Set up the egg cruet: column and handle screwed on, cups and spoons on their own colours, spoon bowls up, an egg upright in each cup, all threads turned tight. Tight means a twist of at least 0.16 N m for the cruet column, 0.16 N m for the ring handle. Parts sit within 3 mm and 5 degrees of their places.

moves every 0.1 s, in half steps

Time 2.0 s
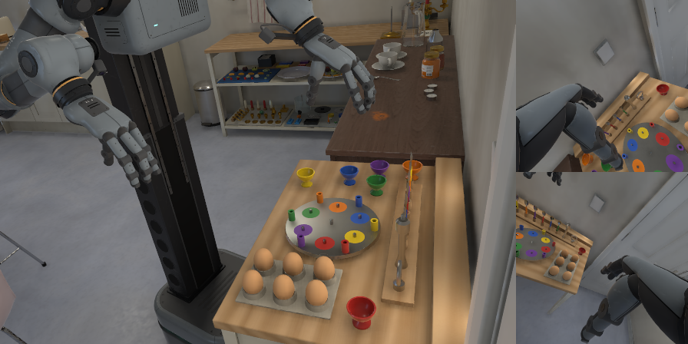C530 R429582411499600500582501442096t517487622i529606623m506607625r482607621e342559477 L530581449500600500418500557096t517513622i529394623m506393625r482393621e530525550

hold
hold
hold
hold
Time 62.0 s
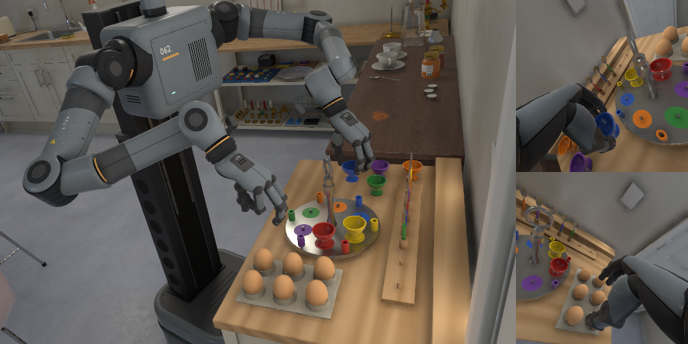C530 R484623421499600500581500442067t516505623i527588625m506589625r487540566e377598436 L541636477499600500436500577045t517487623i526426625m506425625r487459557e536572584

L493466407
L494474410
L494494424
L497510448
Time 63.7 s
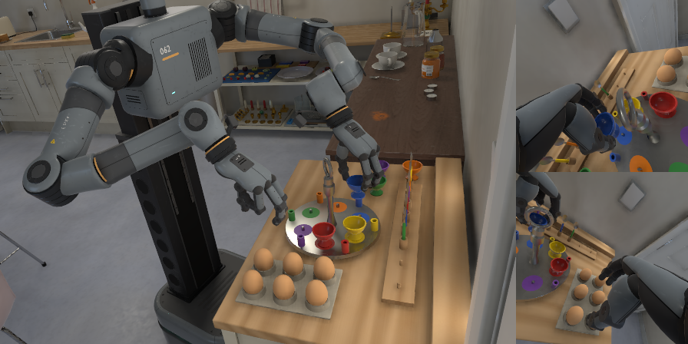C530 R484623421499600500581500442067t516505623i527588625m506589625r487540566e377598436 L540633455500600500436500577045t517487623i526426625m506425625r486458556e533573562

L503546495e490526491
L501552496e489530495
L500548500
L500540502
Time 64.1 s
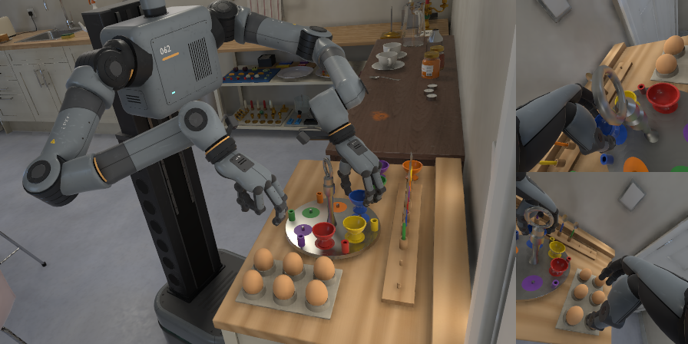C530 R484623421499600500581500442067t516505623i527588625m506589625r487540566e377598436 L541643454500600500437500577045t517486623i526426625m506425625r486458556e531578560

L500528500
L500520500
L500516500
L500512500
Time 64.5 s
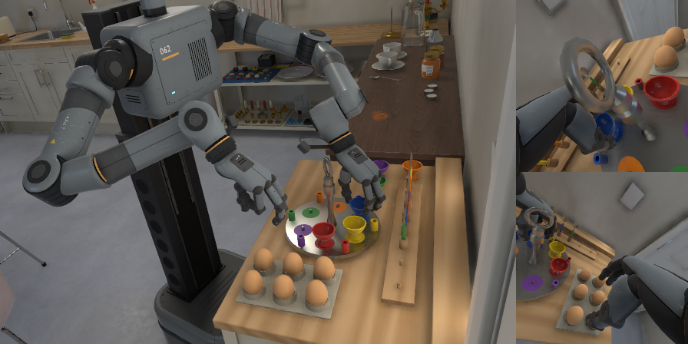C530 R484623421499600500581500442067t516505623i527588625m506589625r487540566e377598436 L541649454500600500437500577044t517486623i526427624m506425625r486458556e530580560

L500506500
hold
hold
L500500500t500491500i500504500m500505499
L502498500t500497500i500501500m500502500
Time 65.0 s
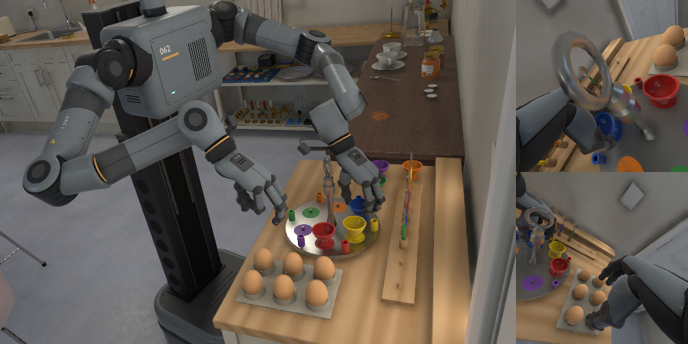C530 R484623421499600500581500442067t516505623i527588625m506589625r487540566e377598436 L541650454500600500437500577043t517486623i526427624m506425625r486458556e530580560

Lt500501500i500499500m500499500
L503498503t500501500i500498500m500498500
L507498504t500502500i500498500m500498500
L508500502t500502500i500497500m500497500
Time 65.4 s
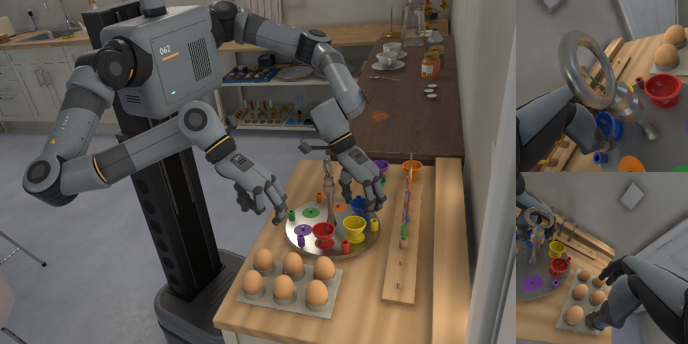C530 R484623421499600500581500442067t516505623i527588625m506589625r487540566e377598436 L542650454500600500436500577047t517488624i526425625m506423625r486458556e531580560

Lt500505500i501493500m500493500r500501502
L500500500t500509500i501487500m500489500r500501505
Lr500502506
Lt500505500r500502506
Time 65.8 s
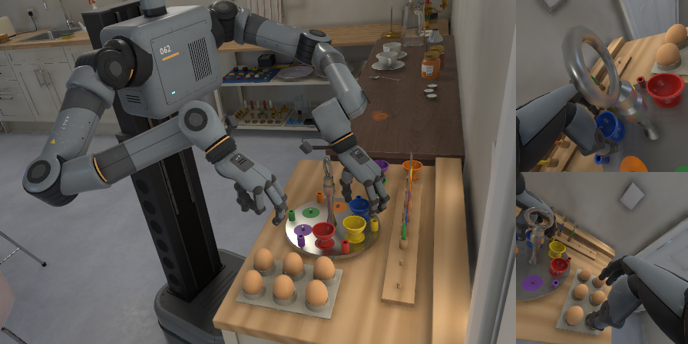C530 R484623421499600500581500442067t516505623i527588624m506589625r487540566e377598436 L542650454500600500436500577065t517495624i527414625m506414625r487459561e531580560

L500496500t500501500r500501505
L503476505i500498500m500497500r500500504
L507452512
L519434532
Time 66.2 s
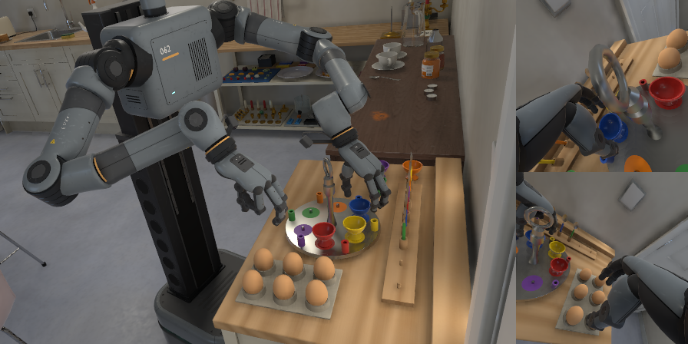C530 R484623421499600500581500442067t516505623i527588624m506589625r487540566e377598436 L543646455500600500436500577069t517496624i527411625m506411625r487460566e532578562

L533426548i500499500
L551426560500496500500
L562436563500492500500
L573448564502490500500
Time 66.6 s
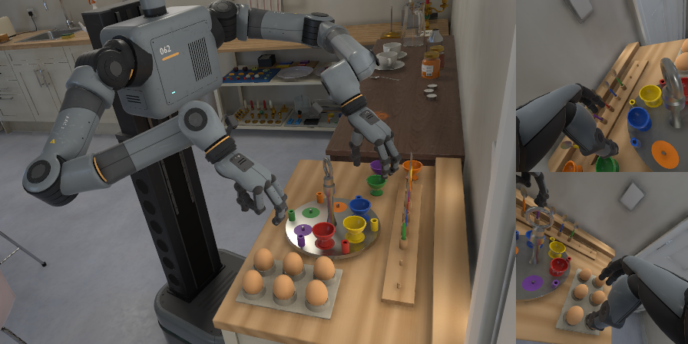C530 R484623421500600500581500442067t516505623i527588624m506589625r487540566e377598436 L551631466500600499435501576070t517496624i528410625m506410625r487460566e536570575

L577458561501488502500e506482551
L584472560500486502500
L588488561500488500500
L588508561500488500500
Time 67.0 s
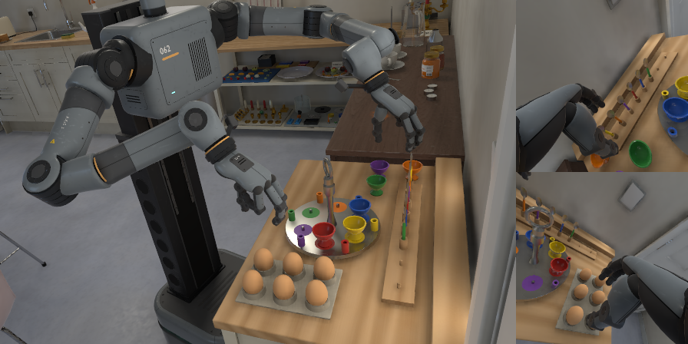C530 R484623421500600500581500442067t516505623i527588624m506589625r487540566e377598436 L568623479500600499428500570070t517496624i528410625m506410625r487460566e537566585

L579534561500490500500
L560558556500494500500
L542574554
L520574542
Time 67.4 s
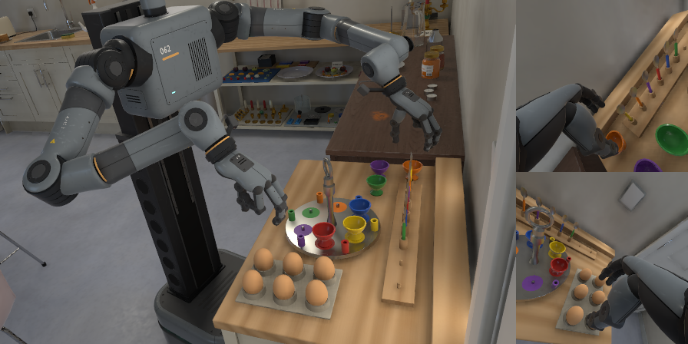C530 R484623421499600500581500442067t516505623i527588624m506589625r487540566e377598436 L584634493499600500424500566070t517496624i528410625m506410625r487460566e536570591

L509562531
L502536517
hold
L498500500
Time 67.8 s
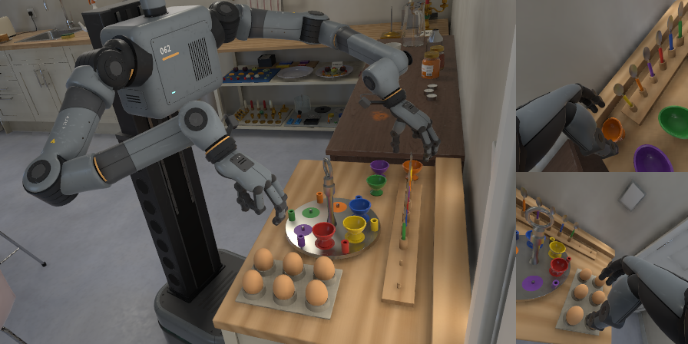C530 R484623421499600500581500442067t516505623i527588625m506589625r487540566e377598436 L585643498500600500424500566070t517496624i528410625m506410625r487460566e535573593

hold
hold
hold
L502510500
L504524501500498498500
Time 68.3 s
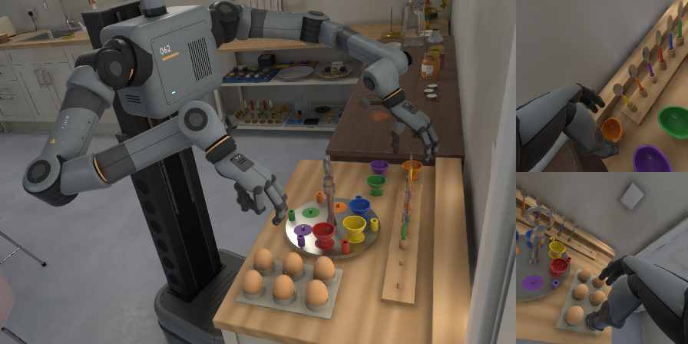C530 R484623421499600500581500442067t516505623i527588624m506589625r487540566e377598436 L585643498500600500424500566070t517496624i528410625m506410625r487460566e535573593

L503534503
L500538500500500500500t500498500i500503500m500503500
L500532500t500492500i499509500m500508500
L500522500t500489500i499512500m500512500
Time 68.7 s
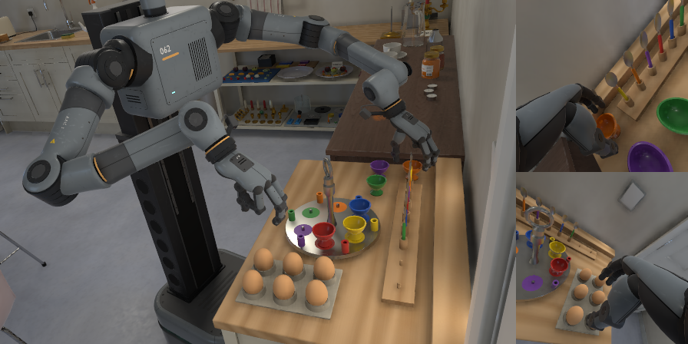C530 R484623421499600500581500442067t516505623i527588624m506589625r487540566e377598436 L586651498500600500424500565065t517494624i527413625m506412625r487460566e534576592

L500512500t500489500i499512500m500512500
L500504500t500490500i499510500m500511500
Lt500492500i500505500m500506500
Lt500501500i500500499m500501499
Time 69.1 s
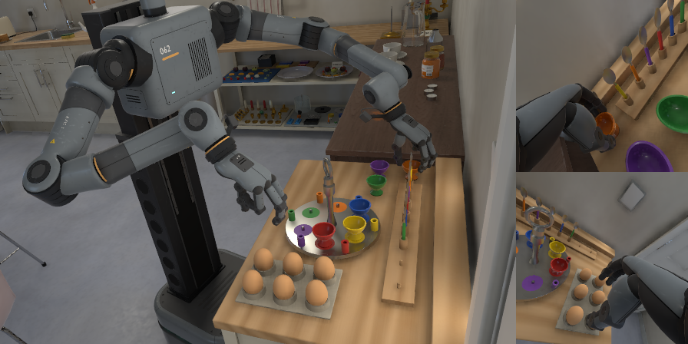C530 R484623421499600500581500442067t516505623i527588625m506589625r487540566e377598436 L586652498500600500424500565046t517486624i526425625m506423625r487460566e534577591

L500500500t500496499i500501499m500502498r500500499
L500502500t501491498i500504499m500505498r500500497
Lt501488499
Lt501488499i500506500m500507499r500500497
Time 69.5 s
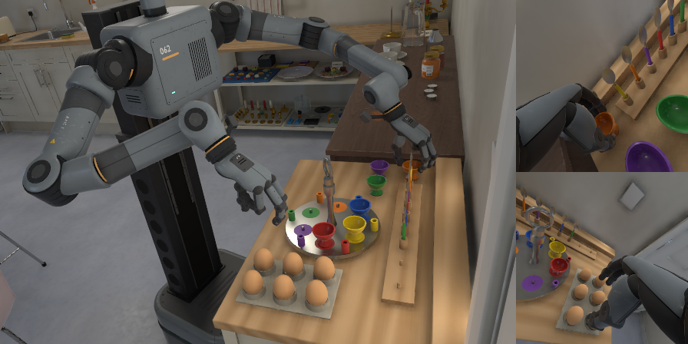C530 R484623421499600500581500442067t516505623i527588625m506589625r487540566e377598436 L586653498500600500424500565045t517485623i526425624m506423624r487460564e534577591

Lr500500497
Lm500508499
L500498502r500500497
L498478501500494500500
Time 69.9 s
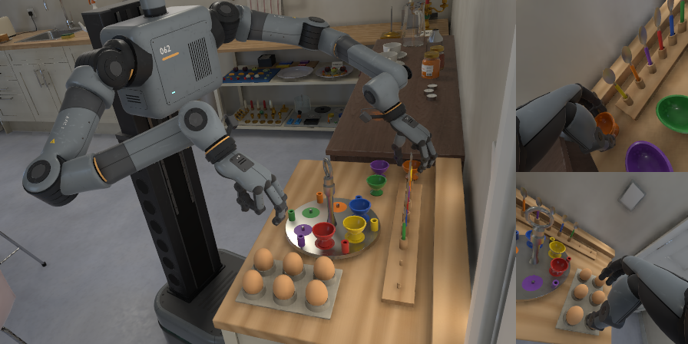C530 R484623421499600500581500442067t516505623i527588624m506589625r487540566e377598436 L586653498500600500424500565044t517485624i526426625m506423625r487460561e534577591

L491454502500488500500t500488498r500500497
L471434501500480500500
L448428501500472500500
L426436498500468500500r500499499
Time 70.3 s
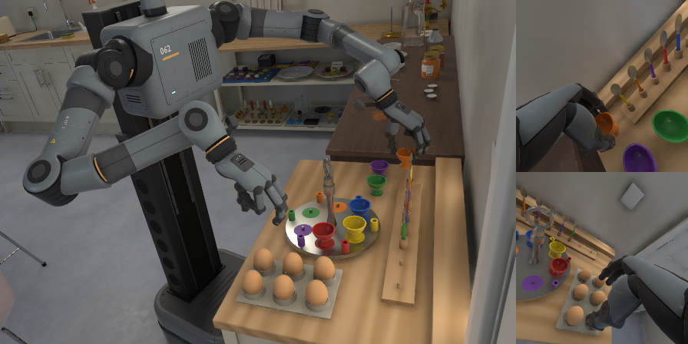C530 R484623421499600500581500442067t516505623i527588624m506589625r487540566e377598436 L580641498500600499416500553044t517485623i526426625m506423625r487460558e535571595

L411448492502466500500
L405460482502466500500e503502478
L404468472502466500500r500499499e505512458
L404478463502466500500e506512437
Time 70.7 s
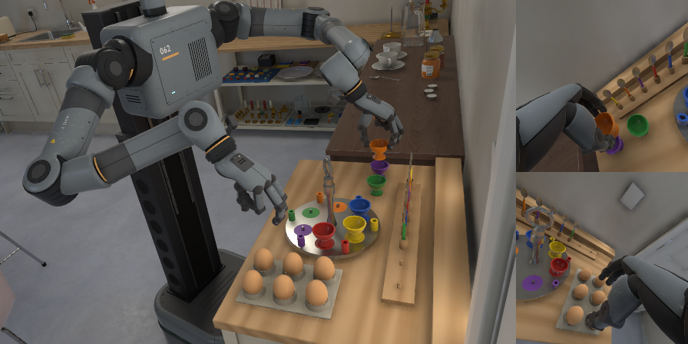C530 R484623421499600500581500442067t516505623i527588624m506589625r487540566e377598436 L561631495500600499405501531044t517485623i526426625m506423625r487459557e536570591

L405484453502468500500
L409490444502474500500
L415494437502480500500
L423500431e487506406
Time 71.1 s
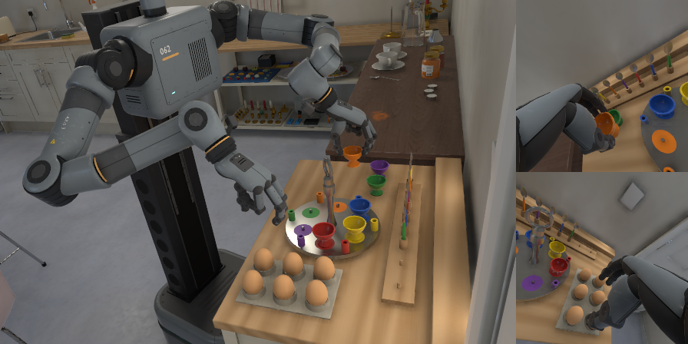C530 R484623421499600500581500442067t516505623i527588624m506589625r487540566e377598436 L542629483500600500401500511044t517485623i526426625m506423625r487458557e536573573

L431508429e484494409
L451518440e481498427
L468524455e484500449
L486516476e491496471
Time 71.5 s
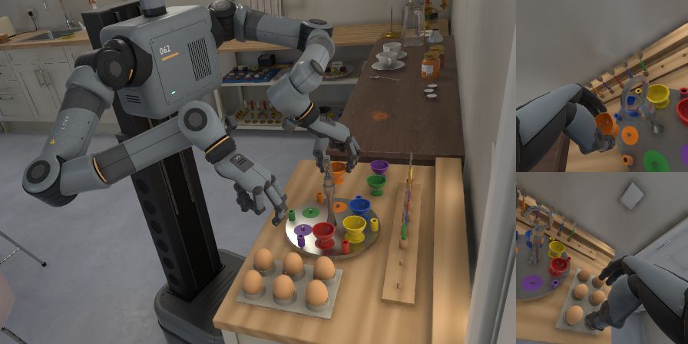C530 R484623420499600500581500442067t516505623i527588625m506589625r487540566e377598436 L531632470500600501400500510044t517485623i526426625m506423625r487458557e532572557

L496506493e498498493
hold
hold
L502514499499500504500
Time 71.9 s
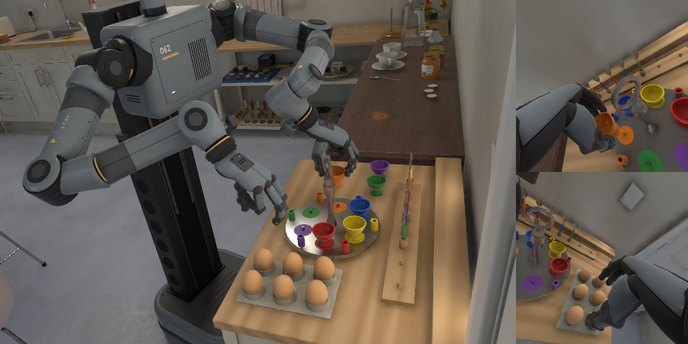C530 R484623421499600500581500442067t516505623i527588624m506589625r487540566e377597436 L530633469500600500400500510044t517485623i526426625m506423625r487458557e532572556

L505530495499500506500
L505544495
L502550499
L500548500
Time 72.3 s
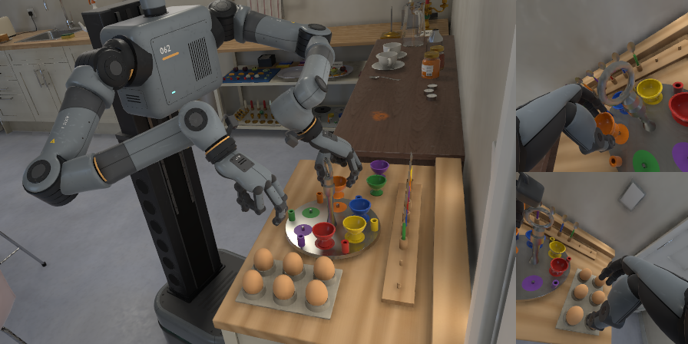C530 R484623421499600500581500442067t516505623i527588624m506589625r487540566e377597436 L531642468497600500401497510044t517485623i526426625m506423625r487458557e530576556

L500538500
L498528500
L500520500
L500514500
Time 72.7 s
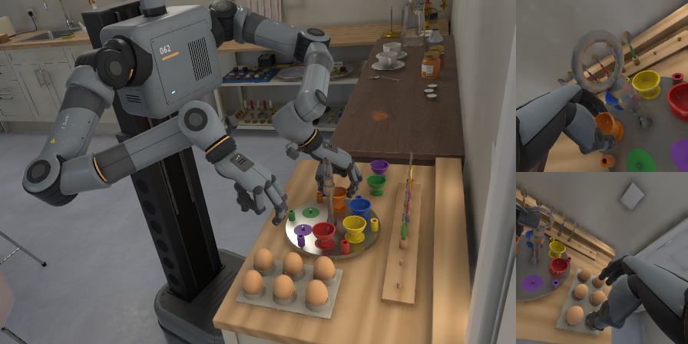C530 R484623421499600500581500442067t516505623i527588625m506589625r487540566e377597436 L531648468497600500401498510044t517485623i526426625m506423625r487458557e529578555

L500510500
L500506502
hold
hold
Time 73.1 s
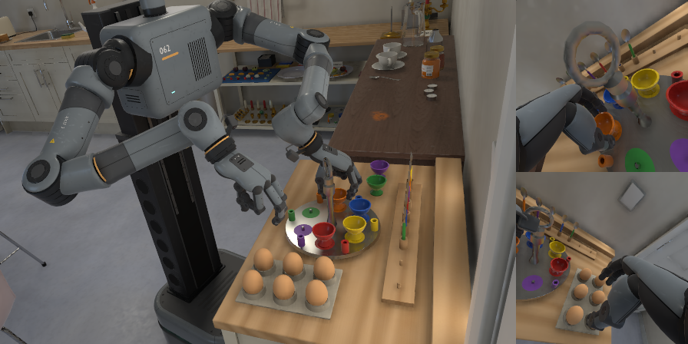C530 R484623421500600500581500442067t516505623i527588625m506589625r487540566e377597436 L530649468498600499401498510044t517485623i526426625m506424625r487458557e529579555

L501500502t501491499i500503499m500505499r500499500
Lt500497500i500501500m500502500
L501500502t500501500i500499500m500499500r500501500
L503500505t500501500i500499500r500501500
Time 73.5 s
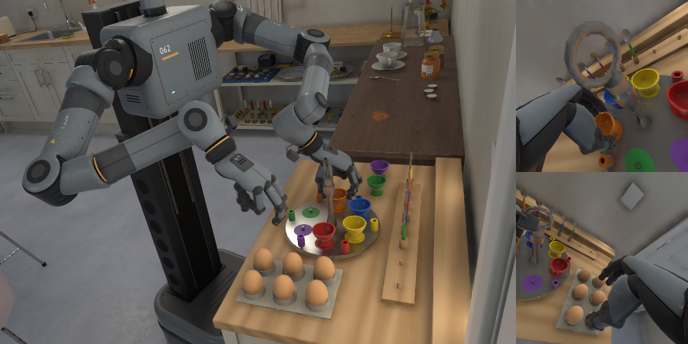C530 R484623421499600500581500442067t516505623i527588624m506589625r487540566e377597436 L531649468498600500401498510046t517486623i526426625m506423625r486458557e529579555

L504500509t500502500i500498500m500498500
L502500509t500502500i500497500m500497500
Lt500505500i501492500m500494500r500500502
Lt500509500i501488500m500490500r500501505
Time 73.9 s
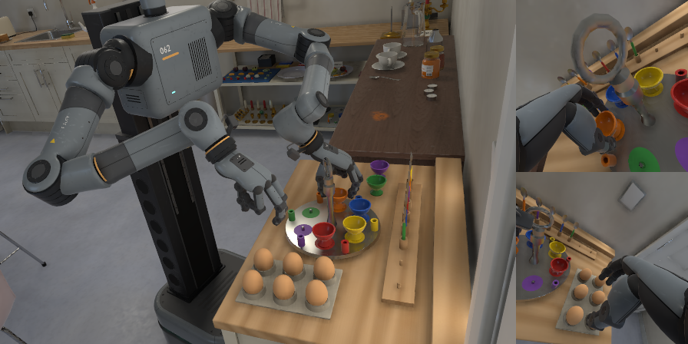C530 R484623421499600500581500442067t516505623i527588624m506589625r487540566e377597436 L531649470498600500401498510050t517488623i526423625m506421625r487458557e530579556

Lr500502506
Lt500504500r500501506
Lr500500505
L501496502t500501500i500498500m500498500
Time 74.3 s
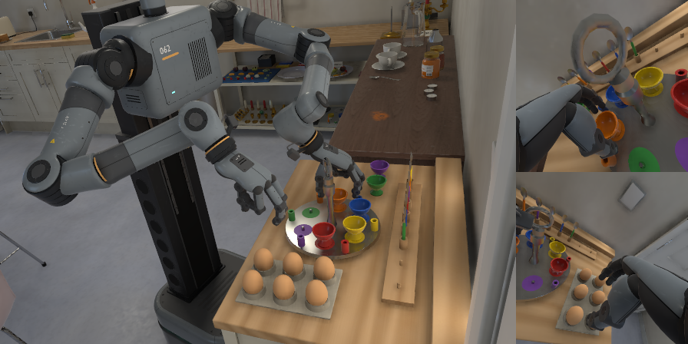C530 R484623421499600500581500442067t516505623i527588624m506589625r487540566e377597436 L531649470498600500401498510067t517496623i527412625m506412625r487460564e530579556

L505478503500504500500i500498500m500498500r500500502
L513462507500510500500r500500501e513486522
L530458518500520500500i500499500r500500501
L552464530500530498500
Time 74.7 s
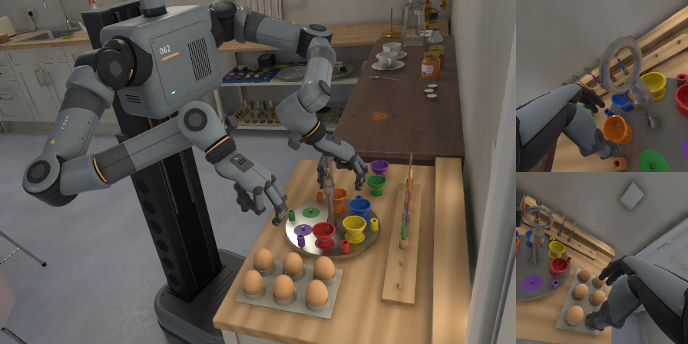C530 R484623420500600500581500442067t516505623i527588624m506589625r487540566e377598436 L533644471498600500401498515070t517497623i527411625m506410625r487460566e532576561

L567472536499534498500
L571480539498534500500
L571490539498534500500
L569498538499534498500
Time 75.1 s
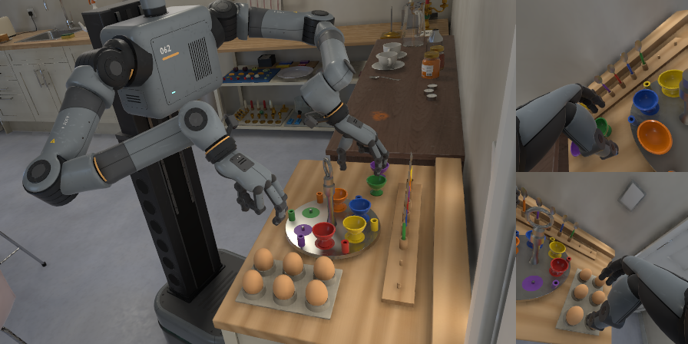C530 R484623421500600500581500442067t516505623i527588624m506589625r487540566e377598436 L549638480499600500409499542070t517497623i527410625m506410625r487460567e537569577

L556516531499532498500
L540528522498526500500
L520522511500514500500
L505508503500504500500
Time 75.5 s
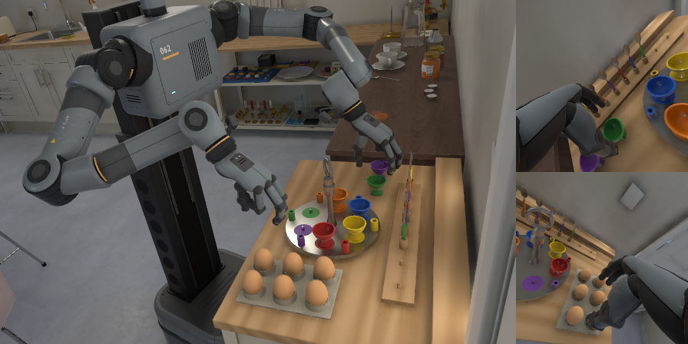C530 R484623421499600500581500442067t516505623i527588624m506589625r487540566e377598436 L558643485500600499419500558070t517497623i527410625m506410625r487460567e537568585

hold
hold
L500500500
hold
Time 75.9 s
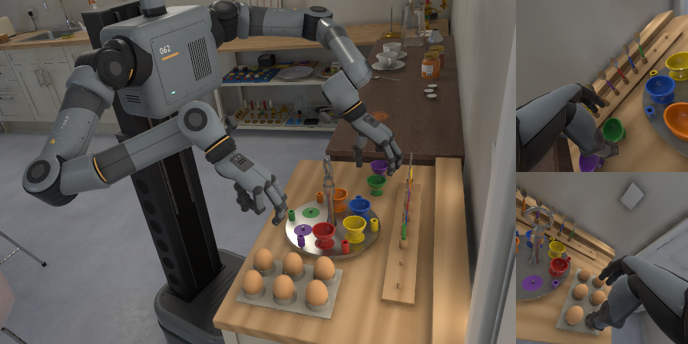C530 R484623421499600500581500442067t516505623i527588625m506589625r487540566e377598436 L558643485500600499419501558070t517497623i527410625m506410625r487460567e537569585

L500506500
L500518498
L502530499502502500500
L502536499
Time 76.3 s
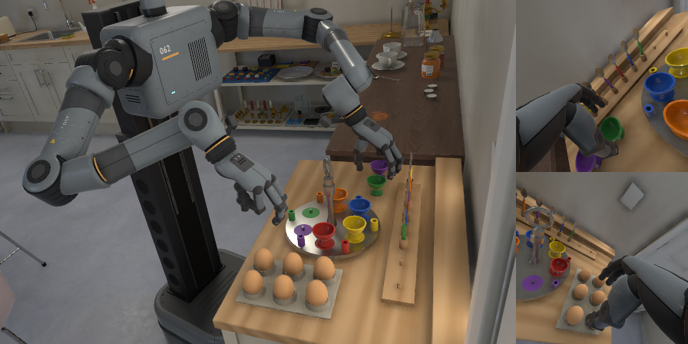C530 R484623421499600500581500442067t516505623i527588625m506589625r487540566e377598436 L558646484500600500419500559070t517497623i527410625m506410625r487460567e536570584

L500536500t500494500i499506500m500505500
L500530500t500488500i499512500m500511500
L498518500t500487500i499512500m500512500
L500508500t500488500i499512500m500512500
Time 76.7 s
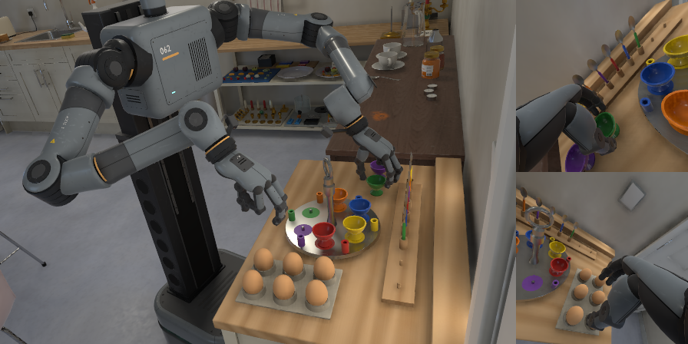C530 R484623421499600500581500442067t516505623i527588624m506589625r487540566e377598436 L558652484500600500419500559052t517487624i527420625m506419625r487460567e536573583

Lt500491500i500505500m500506500
Lt500503500i500505500m500500499
Lt500498500i500501500m500502499
L500502500t501493499i500503499m500505498r500500498
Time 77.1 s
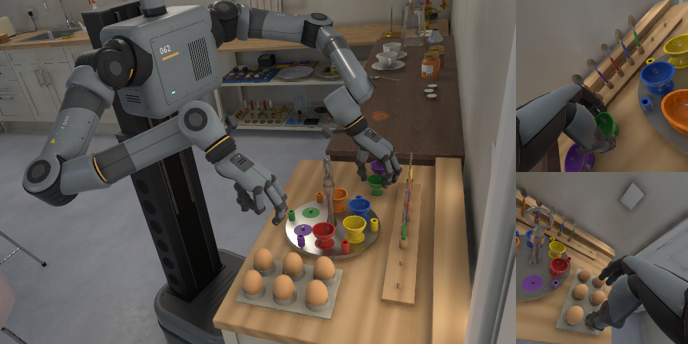C530 R484623421499600500581500442067t516505623i527588624m506589625r487540566e377598436 L558653484500600500419500559048t517487624i526425625m506421625r487460567e536573583

Lt501487498i500503499m500506499r500500497
hold
Lt501488499i500505500m500507499r500500497
L500500500t500489499i500506500m500508499r500500497
